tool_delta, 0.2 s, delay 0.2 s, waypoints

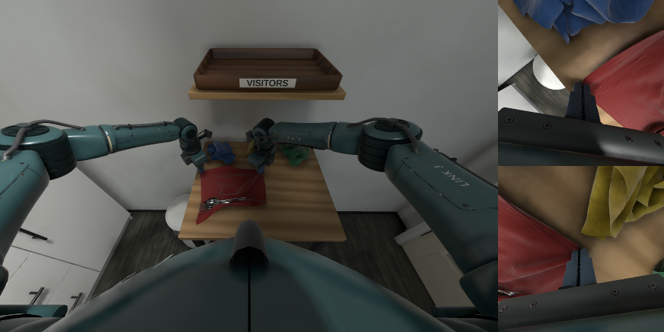R 49 519 444, 0 100 7, 67 -5 74, 2. L -199 520 448, 2 100 6, 67 4 -74, 2. Base. Head 0 48. Camera 537, 0 74 67, 100 0 0

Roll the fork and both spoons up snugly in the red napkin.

R498501501499500500510 L499499500501500500510 B500500500 E501500
